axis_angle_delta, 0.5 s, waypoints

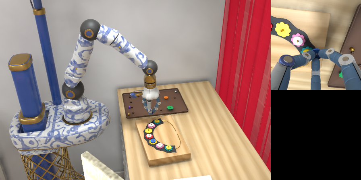R 446 -68 952, 1 1 -100, 33 94 2, 9, tips 0 -10 147, 13 7 147, -11 6 148. Base. Camera 245 -1366 1871, 8 85 -52, 99 -12 -4

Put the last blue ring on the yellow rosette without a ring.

position: -2.7 -8.3 0.1; rotation: -0.99 0.12 0.00 0.5; gripper: 0.0; thumb: 0.0 0.8 -0.4; index: -1.1 -0.6 -0.6; middle: 1.2 -0.6 -0.7
